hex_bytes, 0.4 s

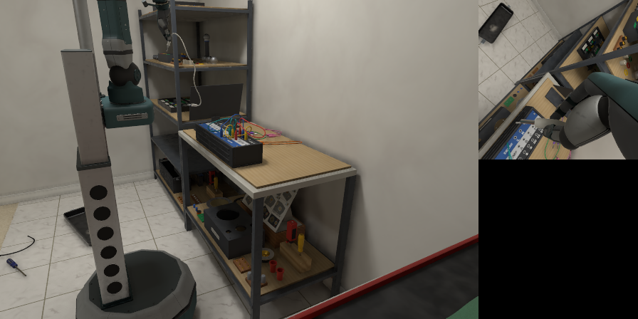R -341 -10 1632, 36 91 -22, -33 35 88, 1, tips 16 36 124, 16 58 125, 6 45 63. Base. Camera 1339, 0 35 94, 100 0 0

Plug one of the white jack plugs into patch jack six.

800800800800800800FFF800800800800800800800800800800800800
